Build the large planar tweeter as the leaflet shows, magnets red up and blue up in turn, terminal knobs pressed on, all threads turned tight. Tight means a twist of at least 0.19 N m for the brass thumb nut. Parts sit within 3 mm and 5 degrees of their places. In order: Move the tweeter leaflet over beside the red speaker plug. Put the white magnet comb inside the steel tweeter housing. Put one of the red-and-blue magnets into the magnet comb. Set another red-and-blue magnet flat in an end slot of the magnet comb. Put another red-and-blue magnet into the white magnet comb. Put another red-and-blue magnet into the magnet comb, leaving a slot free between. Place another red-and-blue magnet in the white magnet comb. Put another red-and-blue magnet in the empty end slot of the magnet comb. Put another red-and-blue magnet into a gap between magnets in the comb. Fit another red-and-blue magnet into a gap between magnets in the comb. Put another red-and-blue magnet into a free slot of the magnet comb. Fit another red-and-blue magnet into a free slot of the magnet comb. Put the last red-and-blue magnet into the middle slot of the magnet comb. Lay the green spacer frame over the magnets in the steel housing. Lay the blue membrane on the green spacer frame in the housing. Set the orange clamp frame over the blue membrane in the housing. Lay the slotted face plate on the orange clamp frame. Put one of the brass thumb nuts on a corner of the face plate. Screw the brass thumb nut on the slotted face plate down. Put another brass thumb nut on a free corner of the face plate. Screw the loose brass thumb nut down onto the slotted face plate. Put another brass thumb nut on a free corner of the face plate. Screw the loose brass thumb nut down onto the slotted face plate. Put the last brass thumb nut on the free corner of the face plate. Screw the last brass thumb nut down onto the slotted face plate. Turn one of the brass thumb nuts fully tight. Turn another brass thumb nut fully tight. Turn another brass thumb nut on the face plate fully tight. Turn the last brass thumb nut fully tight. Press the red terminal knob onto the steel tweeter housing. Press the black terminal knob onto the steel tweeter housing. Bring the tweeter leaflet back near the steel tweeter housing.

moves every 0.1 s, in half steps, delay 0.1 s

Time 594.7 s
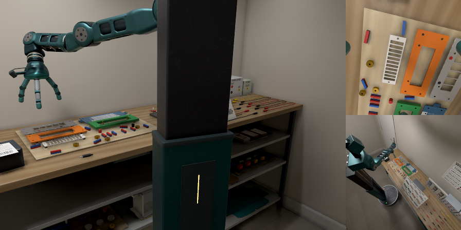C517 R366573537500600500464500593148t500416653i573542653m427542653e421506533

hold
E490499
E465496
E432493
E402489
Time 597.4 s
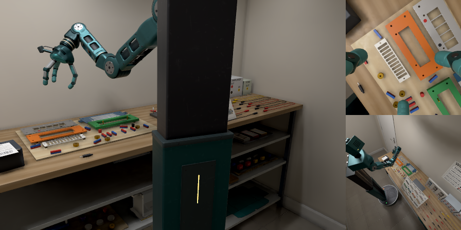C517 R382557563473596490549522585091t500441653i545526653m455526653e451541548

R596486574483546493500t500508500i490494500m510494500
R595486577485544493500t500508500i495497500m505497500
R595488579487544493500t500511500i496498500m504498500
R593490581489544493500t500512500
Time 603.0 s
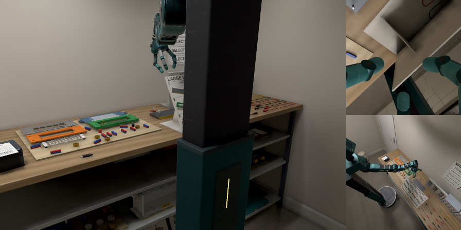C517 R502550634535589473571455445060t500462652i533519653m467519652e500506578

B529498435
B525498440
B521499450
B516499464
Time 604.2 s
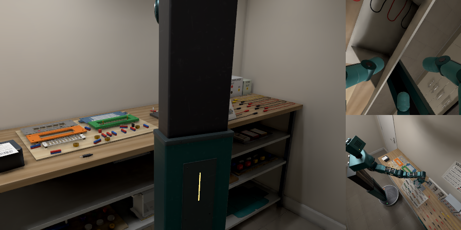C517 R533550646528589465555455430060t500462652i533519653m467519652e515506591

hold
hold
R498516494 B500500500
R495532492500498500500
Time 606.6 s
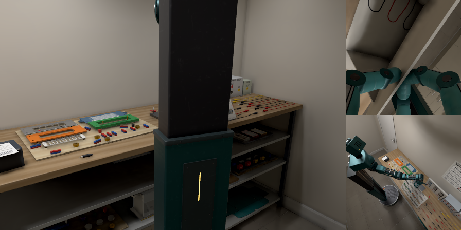C517 R534561642528589465556455430000t500489649i505503647m494503646e516517587

Rt500525484i474485477m525485478
R500500500m526485477
Rt500525483
hold
R500498500
R500490500e500492500
R500474500i473485476e500476500
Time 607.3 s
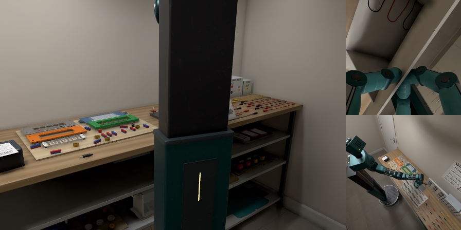C517 R534561642528589465556455430000t500489649i505503647m495503647e516516587

R500458500e500462500
R500452500e500458500
R500458498e500460500
R500470498e498468500
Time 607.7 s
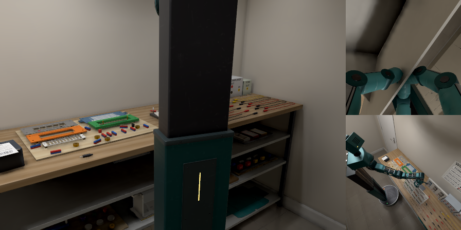C517 R535551643528590465556456430000t500489649i505503647m495503647e516507587

hold
hold
hold
hold
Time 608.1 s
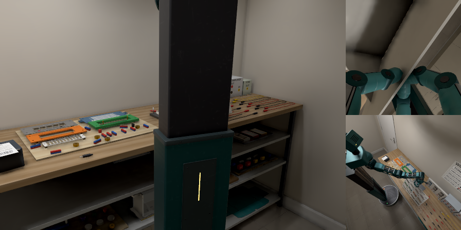C517 R535550643528590465556455430000t500489649i505503647m495503647e516506587

hold
R498476500
R500452500502500498500
R508434501508504497500
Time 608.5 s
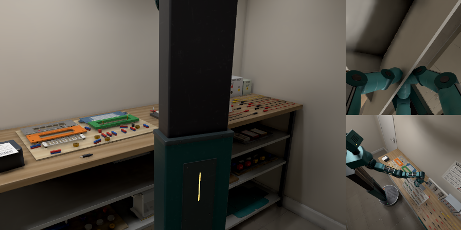C517 R535545643528590466556456430000t500489649i505503647m495503647e516504588

R518428499516510499500
R535434490526520500500
R552448472530526500500
R561466458532530500500
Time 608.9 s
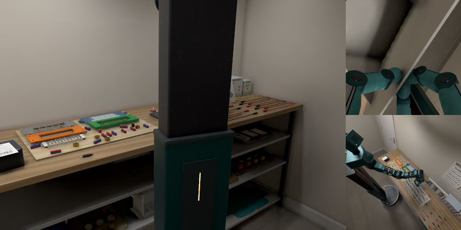C517 R542532641525595479545470416000t500489649i505503647m495503647e521508585

R565480451530532500500
R567490447526530502500
R564492445524530502500
R562496444520528501500
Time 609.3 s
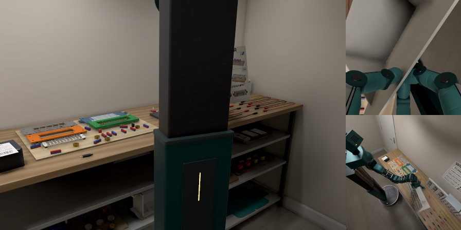C517 R556529630520598495525490404000t500489649i505503647m495503647e530520575

R560500442516526501500
R558500438514524501500
R558500438512524501500
R558500438512524501500
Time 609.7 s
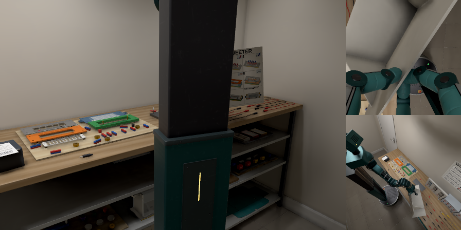C517 R569530617519598502506501400000t500489649i505503647m495503647e537526566

R556500436510524501500
R554500434508522503500
R554500434506520504500
R554502434506522502500
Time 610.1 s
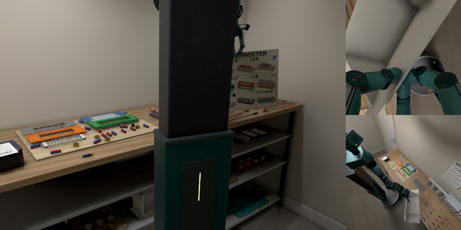C517 R581530603517598506489508401000t500489649i505503647m495503647e545530556

R552504434506522502500
R549504432504520502500
R549502432502520502500
R549500432502522502500
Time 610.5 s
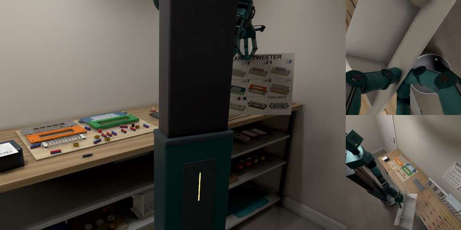C517 R592531589516598506473511404000t500489649i505503647m495503647e550532547

R549498430502522502500
R549498430502520502500
R547498431502520502500
R545500431500520502500
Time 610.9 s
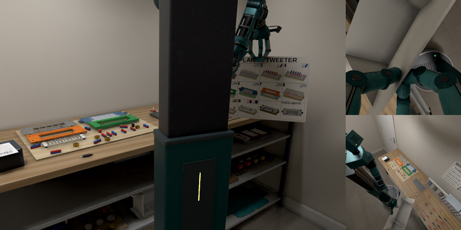C517 R603531574515599505458511410000t500489649i505503647m495503647e556532538

R545500429498520502500
R543500429498520502500
R541502427498520504500
R539502427496520504500
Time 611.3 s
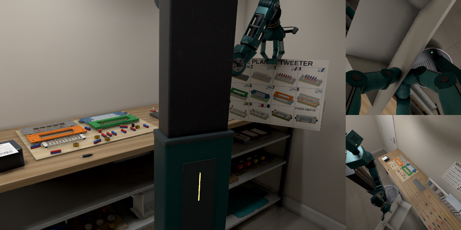C517 R612532560513599502446509416000t500489649i505503647m495503647e559531532

R539502425496520504500
R537504425496520504500
R533506424494520506500
R531504424495520508500
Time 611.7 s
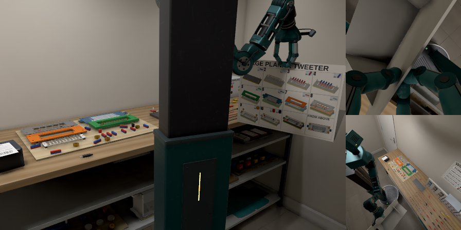C517 R621534541507600497432503427000t500489649i505503647m495503647e565529522

R531504422495518508500
R529504422493518509500
R527504420493520511500
R525502420493520511500
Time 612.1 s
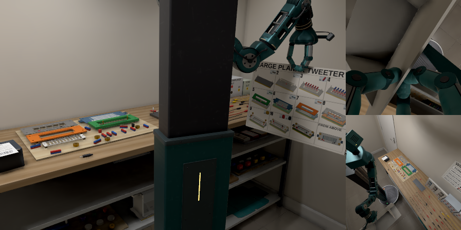C517 R627535524498600492422493437000t500489649i505503647m495503647e569524514

R523498420491520513500
R518496419491520515500
R516496417491520517500
R510500417491522521500
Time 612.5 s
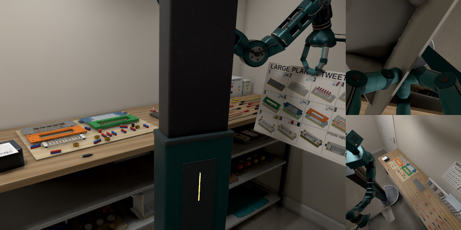C517 R631535506485598487415480451000t500489649i505503647m495503647e574517506

R504502420492522523500
R499506422492520527500
R497506428492518527500
R502504444495516518500
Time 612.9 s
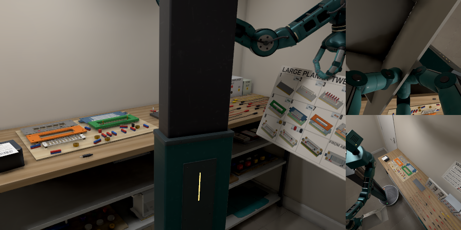C517 R631537489463592485415460466000t500489649i505503647m495503647e579506499

R507500461497512510500
R507498479
R502496496498502500500
hold
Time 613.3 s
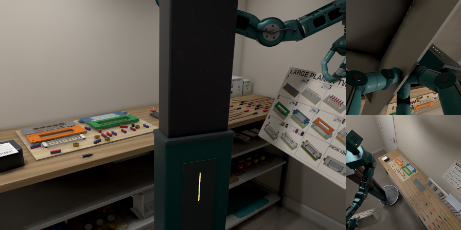C517 R632537483458590486415456472000t500489649i505503647m495503647e580501496

hold
hold
R500498500
B500500501
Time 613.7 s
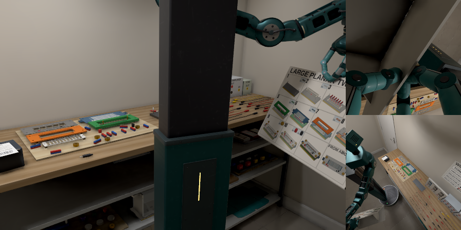C517 R632537483458590486415456472000t500489649i505503647m495503647e580501496

B499500505
B499500511
B498500518
B497500524
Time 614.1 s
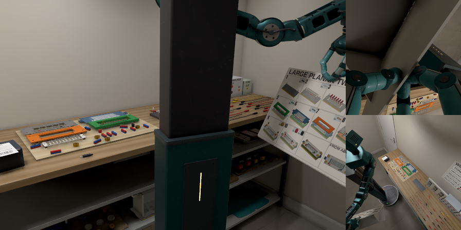C517 R633537487459590485416456469000t500489649i505503647m495503647e580501498

R500498502 B496500529
R500498502 B496500534
B495500539
B495500545
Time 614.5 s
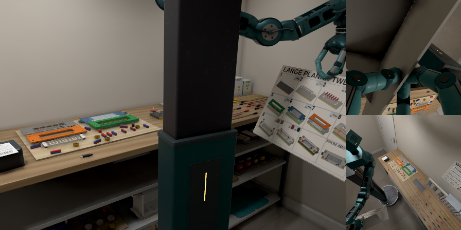C517 R633537498460590481419456461000t500489649i505503647m495503647e580501504

B494500549
R498498502500498502500 B493500554
B493500559
R500498500500500500500 B493500563
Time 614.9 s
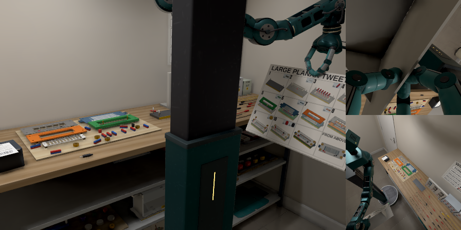C517 R631537516464589474428455448000t500489649i505503647m495503647e578501513

B492499566
B491499570
B491499573
R498498499 B491499576
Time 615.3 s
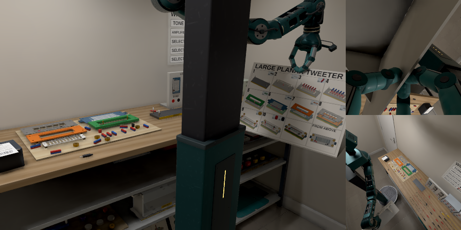C517 R625537538470590467440456434000t500489649i505503647m495503647e574501524

B490499578
B490499581
B490499582
B490499584
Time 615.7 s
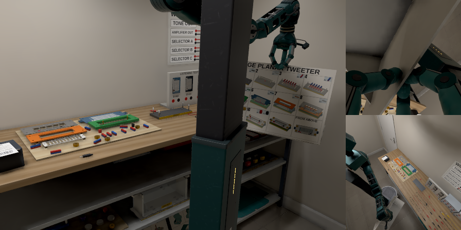C517 R612537561479590461458456421000t500489649i505503647m495503647e566501535

B489499584
B489499585
B490499585
B490499585
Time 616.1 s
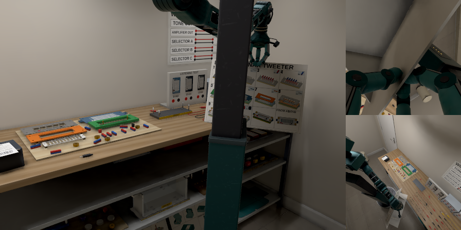C517 R593537582490590457479456413000t500489649i505503647m495503647e554501545

B490499584
B490499584
B490499582
B490499580
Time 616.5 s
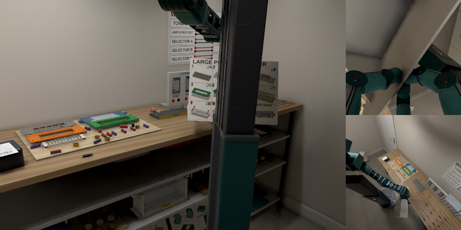C517 R569537596501590456502456410000t500489649i505503647m495503647e541501551

B491499577
B491499575
B491499572
B492499569
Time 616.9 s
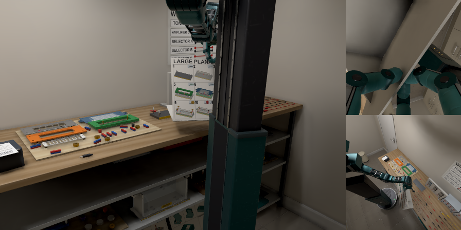C517 R545537604511590457523456413000t500489649i505503647m495503647e529501553

B492499565
B492499561
B493499557
R502498500 B494499552
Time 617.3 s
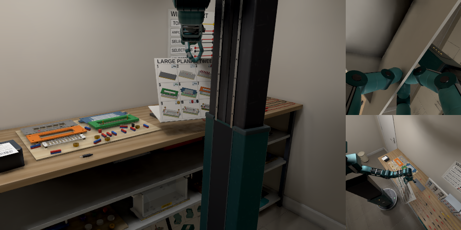C517 R524537606519590460539456419000t500489649i505503647m495503647e518501553

B495499547
B495499543
B496499538
B496499532
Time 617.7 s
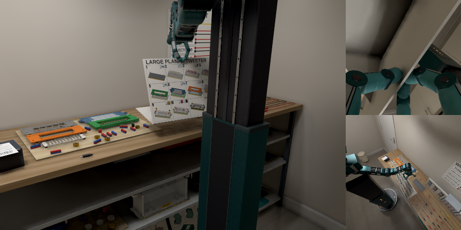C517 R510537605524590463549456425000t500489649i505503647m495503647e511501552

R502498498 B497499526
B497499521
B498499516
B499499510
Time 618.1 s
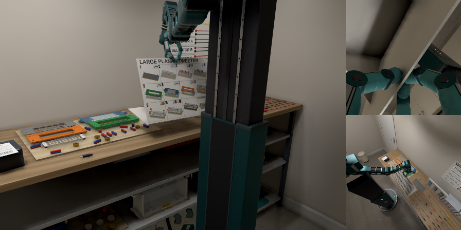C517 R503537604527590465554456428000t500489649i505503647m495503647e507501551

hold
B496499501
B489499500
R504498501 B481499498
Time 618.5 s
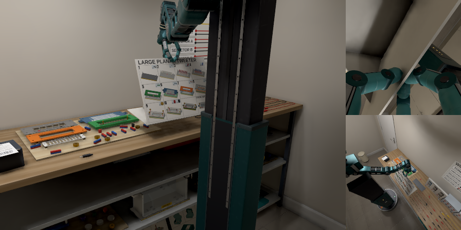C517 R502537604527590465555456429000t500489649i505503647m495503647e507501551

B473500496
B465500494
B458500494
B452500494
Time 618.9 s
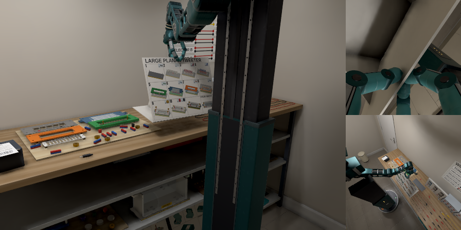C517 R513537614527590465555456430000t500489649i505503647m495503647e518501561

B447501494
B442501495
B437501497
B434501498
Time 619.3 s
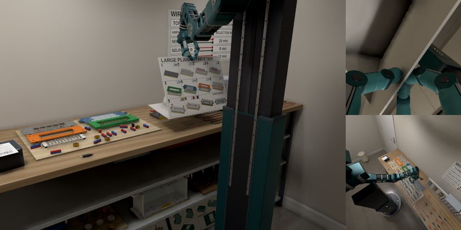C517 R532537631527590465555456429000t500489649i505503647m495503647e537501578

B431501498
B430501499
B429501500
B429501501
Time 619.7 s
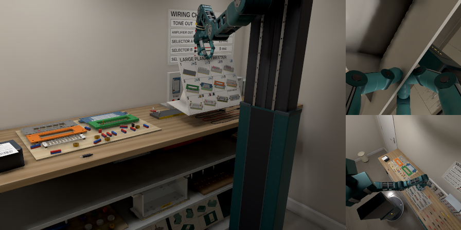C517 R556537651527590465555456429000t500489649i505503647m495503647e561501598

B431501502
B433501502
B436501503
B440501503
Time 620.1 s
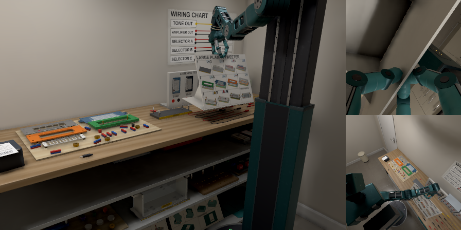C517 R578537671527590465555456429000t500489649i505503647m495503647e583501617

B445501503
B450501503
B456500503
B464500503
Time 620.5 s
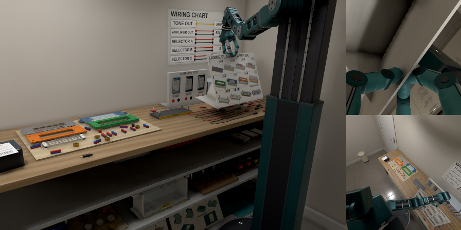C517 R595537685527590465556456430000t500489649i505503647m495503647e599501632

B471500502
B478500501
B486500500
B494500500
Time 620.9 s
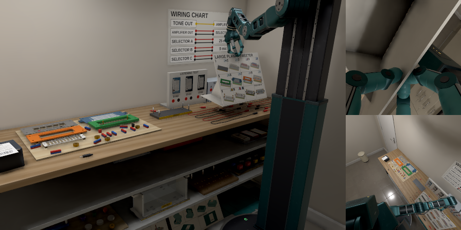C517 R602537692527590465556456430000t500489649i505503647m495503647e607501638

hold
hold
hold
hold
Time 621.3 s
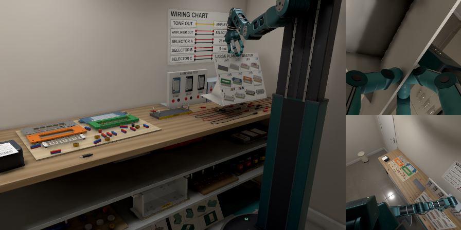C517 R601537691528590465556456430000t500489649i505503647m495503647e607501638

hold
E499500
E485498
E459495
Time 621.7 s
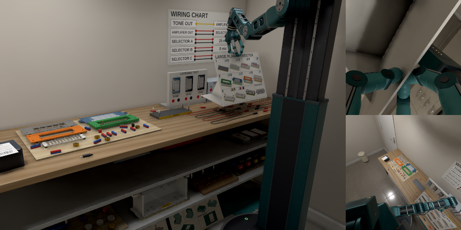C517 R602537692528590465556456430000t500489649i505503647m495503647e607501638

E425490
E394486
E372483
Ri474485475 E363482
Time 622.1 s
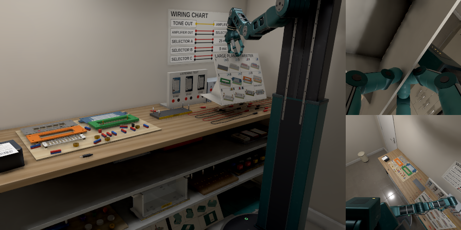C517 R601537691528590465556456430000t500489649i505503647m495503647e607501638

Ri475485475m525486476 E368483
Rm524486476 E387485
Ri476486475 E417489
Rm523487477
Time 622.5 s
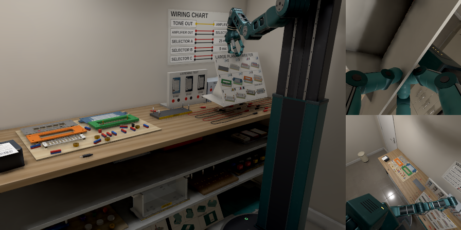C517 R602537692528590465556456430000t500489649i505503647m495503646e607501638

Ri477487476
Rm522487477
Ri478487477m521488478
hold
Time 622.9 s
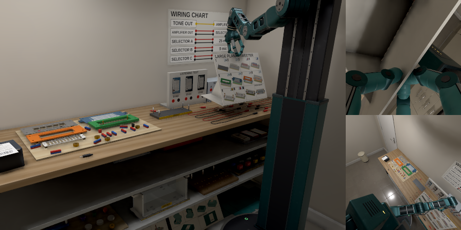C517 R602537692528590465556456430000t500490649i505503646m495503646e607501638

Ri479488477
Rm520488479
R506498498i478487478m521488479
R522498494500504500500m522487479
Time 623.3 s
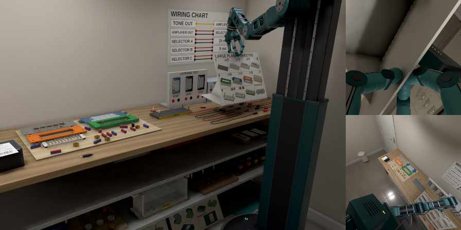C517 R602537692528590465556456430000t500490649i505503645m494503645e607501638

R539498490500506500500i477487479
R552500486499508499500i476486478m523487479
R553504485497508500500
R540512488497506500500i475486478m524486479
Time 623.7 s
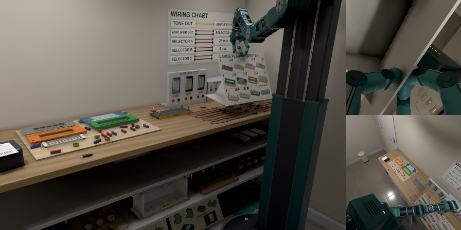C517 R612537689526590464552456427000t500490649i505503646m495503645e613506638

R520516493
R507510496
Ri475485477
Rm525486478
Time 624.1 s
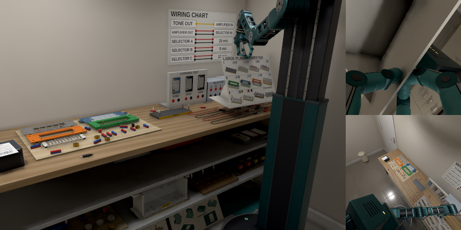C517 R615540688525589463551455427000t500490649i505503646m495503646e615508637

hold
Ri474485477
hold
R500500500
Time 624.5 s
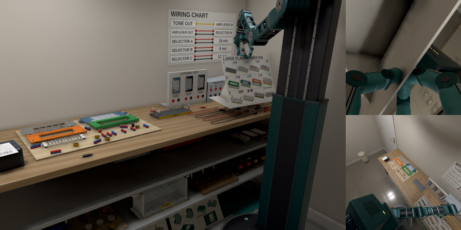C517 R615540688525589463551455427000t500490649i505503647m495503646e615508637

R499506499
R499510499
R500510500
R500510500
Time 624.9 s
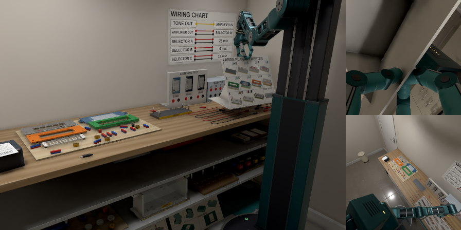C517 R614542688525589463551455427000t500490649i505503647m495503646e615509636

R500510500
R500510497
R500510497
R500508500
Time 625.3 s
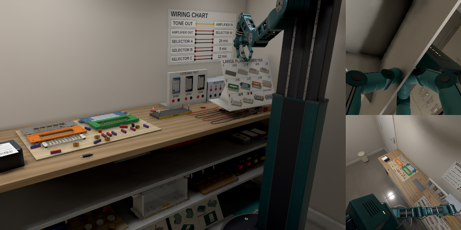C517 R614545688525589463551455427000t500490649i505503647m495503646e615510636

R500508500
R500508500i474485476
R500510500
R499510499500502500500
